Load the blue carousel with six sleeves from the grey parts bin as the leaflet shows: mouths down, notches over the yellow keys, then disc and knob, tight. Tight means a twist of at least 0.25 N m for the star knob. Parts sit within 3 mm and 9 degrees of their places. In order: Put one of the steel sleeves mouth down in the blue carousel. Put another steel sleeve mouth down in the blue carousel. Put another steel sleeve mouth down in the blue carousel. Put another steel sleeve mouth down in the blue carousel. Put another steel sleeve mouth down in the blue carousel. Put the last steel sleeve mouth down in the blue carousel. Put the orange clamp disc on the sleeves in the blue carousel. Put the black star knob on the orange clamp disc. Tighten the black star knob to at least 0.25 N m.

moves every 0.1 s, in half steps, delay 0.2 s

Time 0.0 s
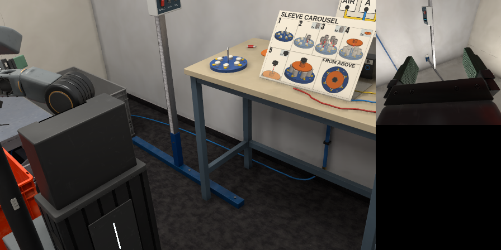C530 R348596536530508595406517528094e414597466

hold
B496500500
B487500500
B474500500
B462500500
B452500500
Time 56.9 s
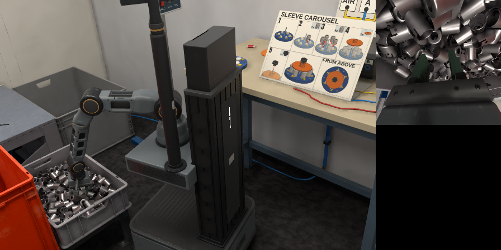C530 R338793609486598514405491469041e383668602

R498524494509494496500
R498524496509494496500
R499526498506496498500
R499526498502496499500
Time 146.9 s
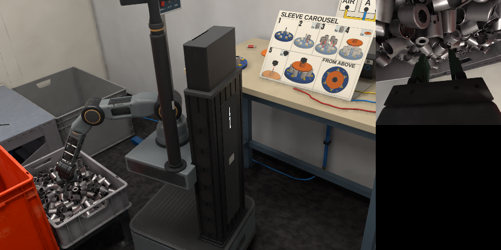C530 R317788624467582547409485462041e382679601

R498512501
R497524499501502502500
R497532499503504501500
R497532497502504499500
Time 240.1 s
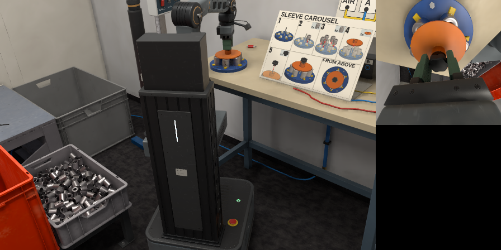C530 R532651686501600500466500406034e489590614

R496498500500604500500
R496498502500606500500
R496498502500606500500
R498498501500606500500
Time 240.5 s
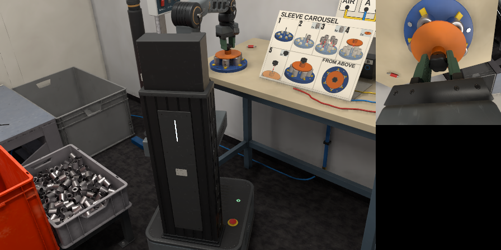C530 R532651686500600500409500459034e489590614

R498498501500598500500
R498498501500562500500
R501498502500522500500
hold
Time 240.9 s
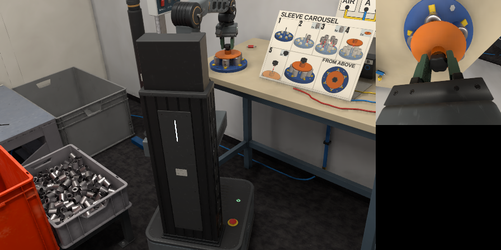C530 R531651686500600500405500531034e489590614

hold
R501498502500500500512
hold
hold
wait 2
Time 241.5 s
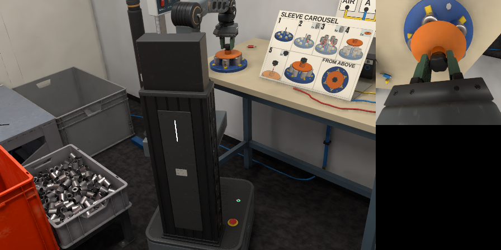C530 R531651686500600500407500536034e489590614

hold
R499500498500492500500
R499500498500458500500
R500500500500420500500
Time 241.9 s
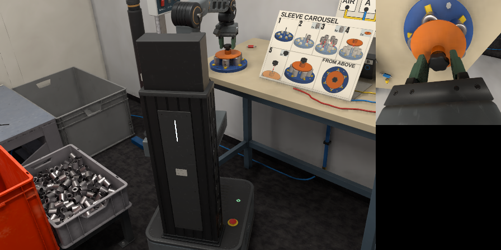C530 R531651686500600500406500535046e489590614

R499500503500404500500
R498500501500402500500
R500500500500400500500
R502500499501400502500
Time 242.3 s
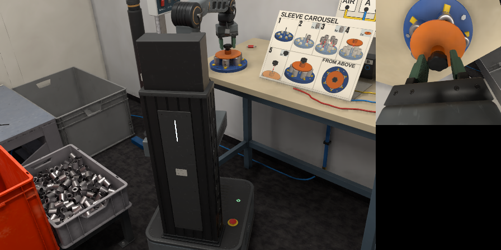C530 R531651686500600500403500476046e489590614

R502500499501402502500
R500500500500402500500
R500500500500402500500
R500500500500402500500
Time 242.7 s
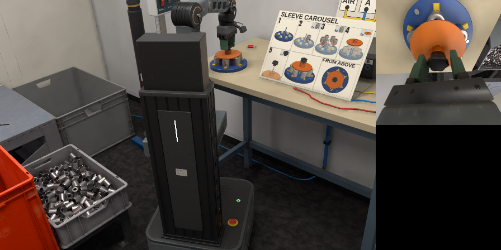C530 R531651686500600500447500415046e489590614

R500500500500402500500
R500500500500402500500
R500500500500402500500
R500500500500402500500
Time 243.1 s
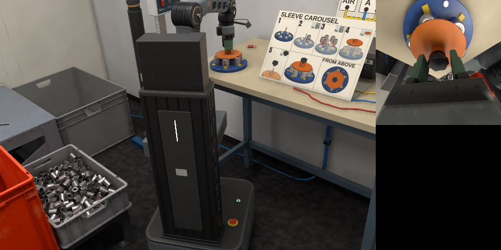C530 R531651686500600500520500402046e489590614

R500500500500402500500
R500500500500400500500
R500500500500404500500
R500500500500402500500
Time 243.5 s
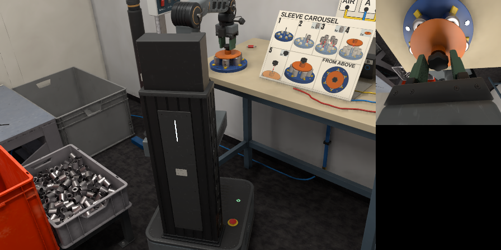C530 R531651686500600500582500443046e489590614

R500498500500402500500
R500498500500402500500
R500500500500402500500
R500500500500408500500
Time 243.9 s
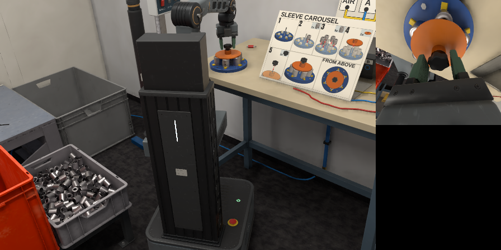C530 R531651686500600500599500515046e489590614

R500500500500444500500
hold
R500500500500498500500
hold
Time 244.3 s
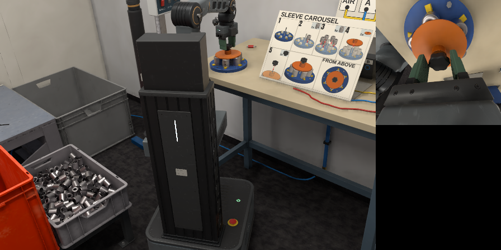C530 R531651686500600500577500563046e489590614

hold
R500500500500500500460
R500500500500500500460
R500500500500500500460
hold
R500500500500500500463
hold
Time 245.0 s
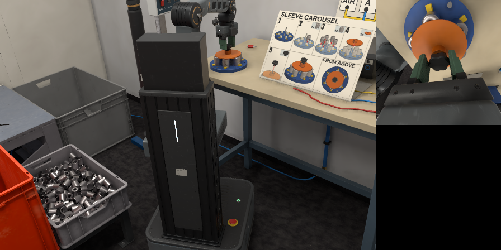C530 R531651686500600500577500564037e489590614

R499500498500508500500
R499500498500542500500
R499500498500578500500
R499500498500594500500
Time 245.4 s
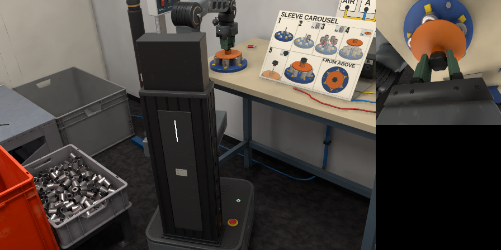C530 R531651686500600500578500562034e489590614

R499500498500598500500
R499500498500600500500
R499500498500598500500
R499500498500598500500
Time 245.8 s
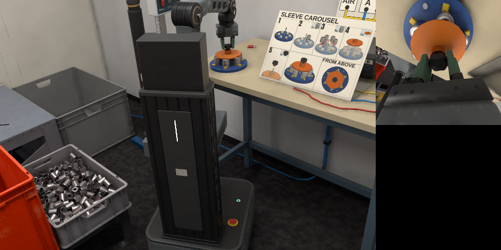C530 R531651686500600500599500511034e489590614

R499500498500598500500
R499500498500600500500
R499500498500598500500
R499500498500598500500
